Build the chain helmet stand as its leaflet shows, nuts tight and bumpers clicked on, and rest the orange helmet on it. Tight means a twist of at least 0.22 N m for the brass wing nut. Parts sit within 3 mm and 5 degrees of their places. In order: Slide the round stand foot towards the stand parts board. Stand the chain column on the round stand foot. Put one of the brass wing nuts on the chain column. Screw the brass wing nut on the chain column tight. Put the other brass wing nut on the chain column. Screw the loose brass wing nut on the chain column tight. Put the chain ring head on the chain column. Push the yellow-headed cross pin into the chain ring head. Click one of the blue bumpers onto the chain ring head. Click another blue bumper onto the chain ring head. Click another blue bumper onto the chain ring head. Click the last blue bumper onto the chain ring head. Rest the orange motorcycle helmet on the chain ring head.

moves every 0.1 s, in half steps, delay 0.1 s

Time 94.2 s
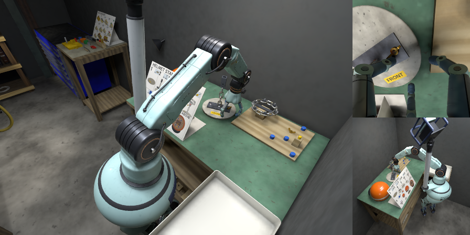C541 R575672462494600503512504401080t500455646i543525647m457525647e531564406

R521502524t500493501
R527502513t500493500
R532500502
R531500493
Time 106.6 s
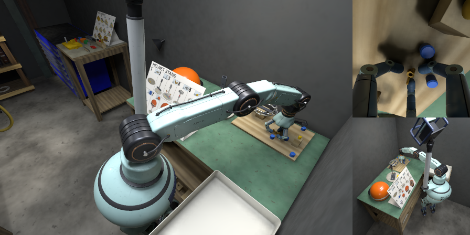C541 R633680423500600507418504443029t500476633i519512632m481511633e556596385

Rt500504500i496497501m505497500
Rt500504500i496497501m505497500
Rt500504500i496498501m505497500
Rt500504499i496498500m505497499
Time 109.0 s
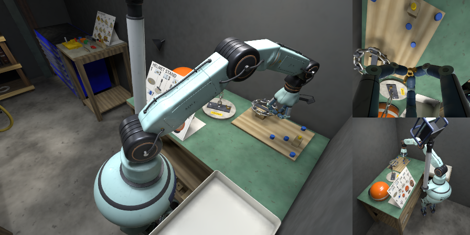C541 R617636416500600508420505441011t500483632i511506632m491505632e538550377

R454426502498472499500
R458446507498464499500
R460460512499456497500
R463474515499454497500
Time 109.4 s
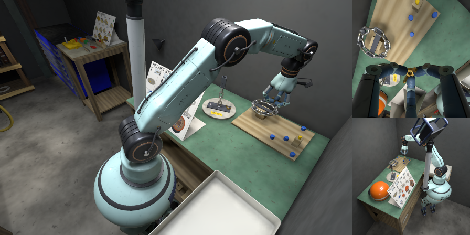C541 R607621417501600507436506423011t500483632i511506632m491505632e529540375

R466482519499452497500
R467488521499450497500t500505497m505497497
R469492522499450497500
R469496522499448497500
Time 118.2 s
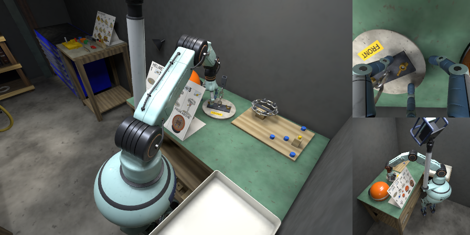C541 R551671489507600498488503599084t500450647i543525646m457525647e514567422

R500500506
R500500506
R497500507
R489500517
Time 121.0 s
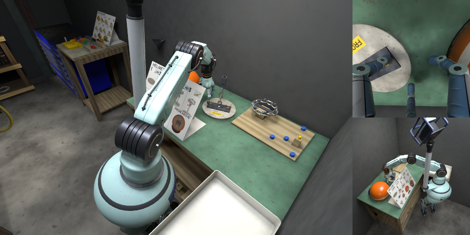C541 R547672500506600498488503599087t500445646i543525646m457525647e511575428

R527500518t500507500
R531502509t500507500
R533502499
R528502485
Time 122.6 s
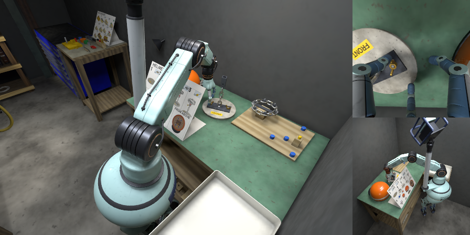C541 R548672494507600498488503599086t500446647i543525646m457525647e512570425

Rt500504500
R498500504
R495500513t500505499
R492500525
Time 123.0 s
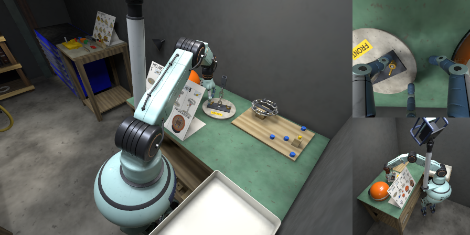C541 R547672495507600498488503599086t500447647i543525646m457525647e512571425

R499500530t500505499
R507500529t500505500
R518500525t500506500
R525502519
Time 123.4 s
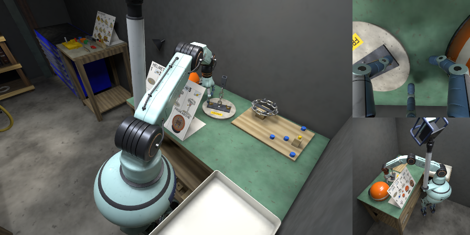C541 R548672501506600498488503599084t500450646i543525646m457525647e512577428

R531502509
R531500498
R527500487
R522502479t500499500
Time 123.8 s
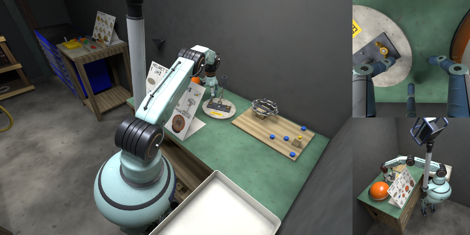C541 R554672501507600498488503599081t500455646i543525646m457525647e514581428

R514502471t500497500
R504500469t500495501
R491500470t500494501
R483500473t500494501
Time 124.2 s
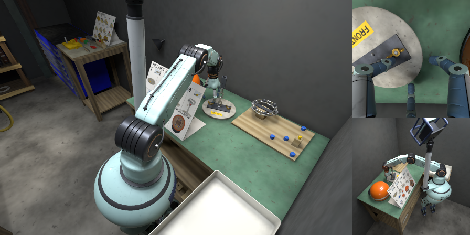C541 R555672495507600498488503599081t500454646i543525646m457525647e516575425

R475500483t500494500
R469500491t500494500
R469500502
R472500515
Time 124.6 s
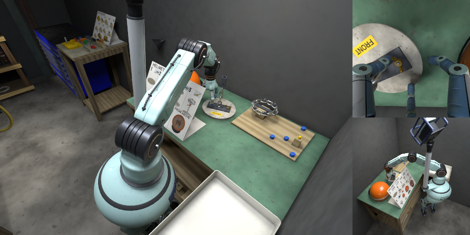C541 R550672493507600498487503599086t500447647i543525646m457525647e513570424

R478500521
R487500527t500502500
R496500531t500504500
R505500530t500506500
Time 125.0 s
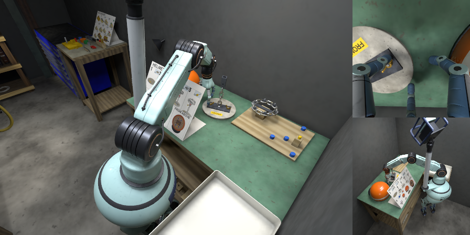C541 R547672498507600498488503599088t500444647i543525646m457525647e511574427

R518500525t500507500
R527500520t500507500
R531502509t500507499
R531502498
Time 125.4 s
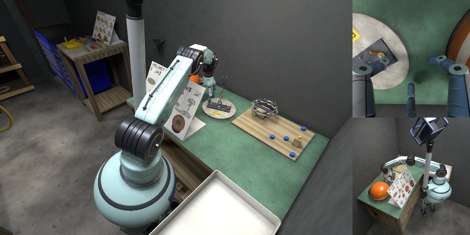C541 R551672502506600498488503599083t500451647i543525646m457525647e513581429

R529500488t500502500
R524500479
R514500471t500497501
R504500469
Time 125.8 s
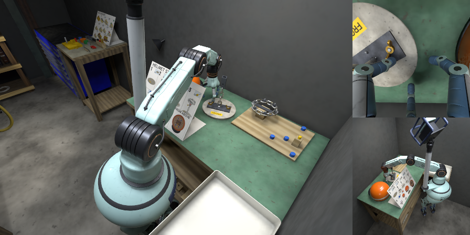C541 R556672498507600498488503599080t500456646i543525646m457525647e516579427

R491502470t500494500
R483502473t500494500
R475500481t500493500
R472500490t500494500
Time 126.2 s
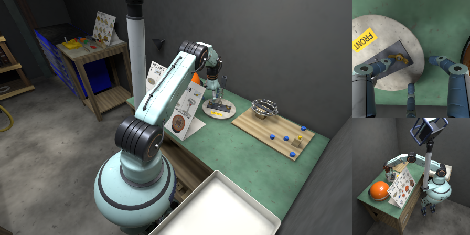C541 R553673493507600498488503599083t500451646i543525646m457525647e515572424

R469500502
R469500513t500497500
R477500519t500499500
R485500522t500502500
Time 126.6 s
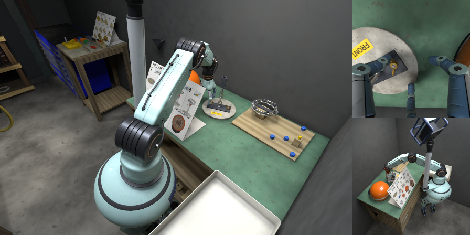C541 R547673494507600498488503599087t500445646i543525646m457525647e512571425

R493500523
R500500522t500505500
R505500519t500506500
R508500518t500507500
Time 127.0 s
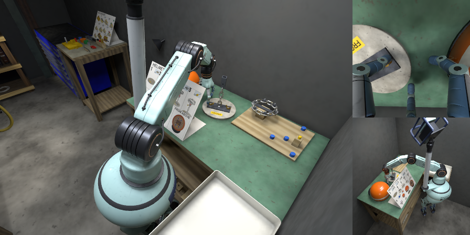C541 R547673499506600498488503599087t500445646i543525646m457525647e511575428

R511500515t500508500
R512500514t500510500
R512500512t500512500
R514500512t500513500
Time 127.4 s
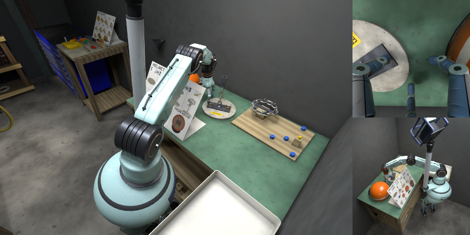C541 R548673501506600497489504599088t500443647i543525646m457525647e512578429

R517500511t500514500
R518500509t500516500
Rt500518499
Rt500519499
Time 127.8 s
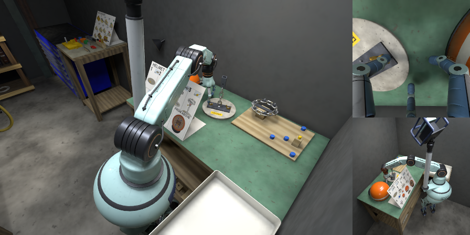C541 R548673501506600497490504599088t500444647i543525646m457525647e512580429

Rt500520499
Rt500520499
Rt500521498
Rt500521498
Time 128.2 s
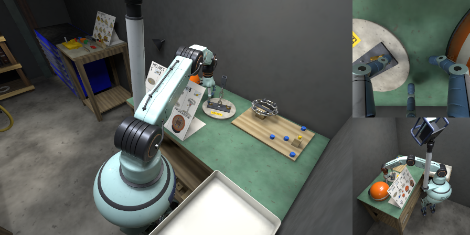C541 R548673501506600497491504599087t500445647i543525646m457525647e512580429

Rt500522497
Rt500522497
Rt500515499i507504500m493504500
R509500510t500499502i517510500m483510500
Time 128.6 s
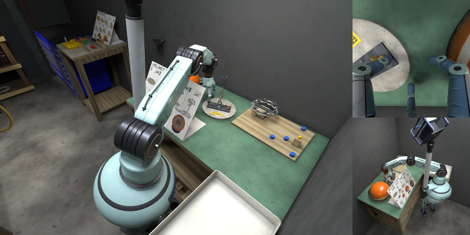C541 R549673501506600497491504599088t500447647i545526646m456525647e512580429

R506498507t500484504i526515500m474516500
R502494501t500483503m479512500
R499488491t500482500m488507499
R494474482t500482497
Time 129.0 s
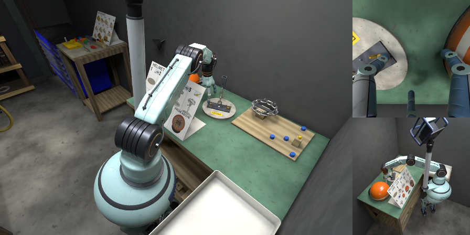C541 R548671501506600498489503599133t500438652i569539647m430541647e512577428

R491454479t500482496i503503500
R487434479t500491497i501501500
R486422477
R484408472
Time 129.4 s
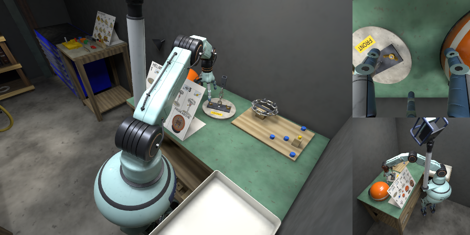C541 R545658496507600498488503599142t500418647i571541647m429541647e509564423

R481398466
R482394460
R483396458500502500500
R492404458500506500500
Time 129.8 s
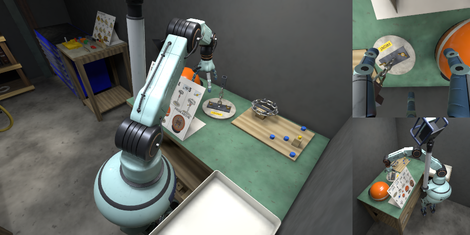C541 R541635488507600499488502599142t500418647i571541647m429541647e505547412

R505416457500510500500
R523428455500514500500
R540444456503518499500
R561460456503526497500
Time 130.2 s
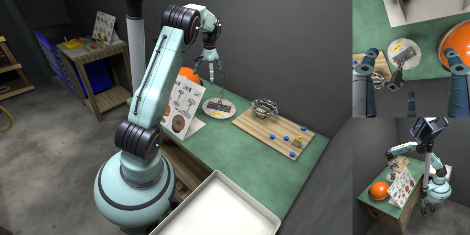C541 R546619478508600500499500600142t500418647i571541647m429541647e504538402

R577472454505532498500
R593484454507534499500
R602494453508538497500
R606500453508540497500
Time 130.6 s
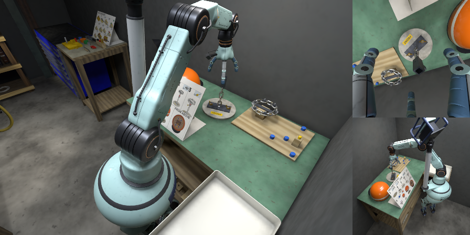C541 R566615468509600503525495597142t500418647i571541647m429541647e511538397

R607500456510540498500
R607502456510540498500
R606504457508538497500
R603510460508536497500
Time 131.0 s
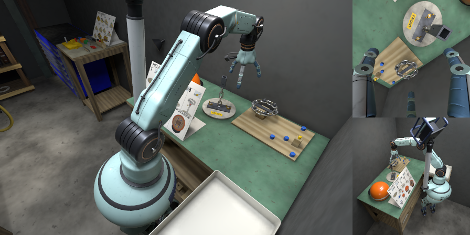C541 R590615459512599507553488584142t500418647i571541647m429541647e522544394

R595516464510532498500
R584526474507528499500
R574536483505524498500
R563550494505516498500
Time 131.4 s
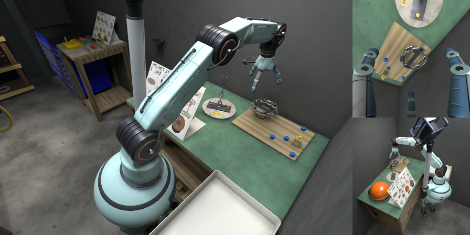C541 R609621454514599509570484570142t500418647i571541647m429541647e533555394

R554562501504510500500
R544572508503508499500
R538578513
R530576517
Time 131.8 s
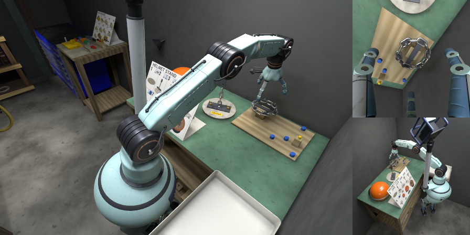C541 R620636455514598510574483565142t500418647i571541647m429541647e541569397

R524572514
R521560513
R517544511
R510530506
